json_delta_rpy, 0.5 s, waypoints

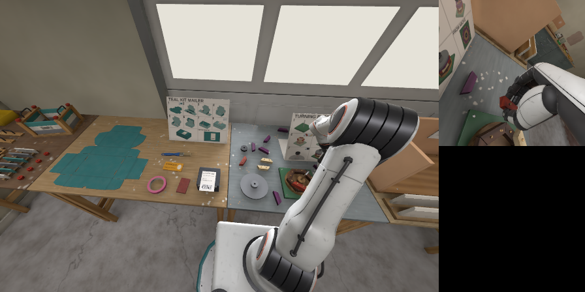R 482 -364 99, -19 6 -98, -29 -96 -1, 17, tips 21 48 176, 33 86 177, 8 87 177, -14 58 81, -31 59 73. Base. Camera 19 162 799, 65 6 -76, 9 -100 0

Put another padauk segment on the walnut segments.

{"arm": {"position": {"x": -16.4, "y": 45.2, "z": 22.0}, "rotation": {"roll": -0.4, "pitch": 0.6, "yaw": 16.3}, "grip": 0.02, "thumb": {"thumb_x": 1.1, "thumb_y": 11.7, "thumb_z": -3.0}, "index": {"index_x": -0.7, "index_y": -6.0, "index_z": -2.0}, "middle": {"middle_x": 0.2, "middle_y": -5.2, "middle_z": -2.1}, "ring": {"ring_x": -1.0, "ring_y": 2.0, "ring_z": -2.0}, "little": {"little_x": 0.2, "little_y": 0.3, "little_z": -1.1}}}
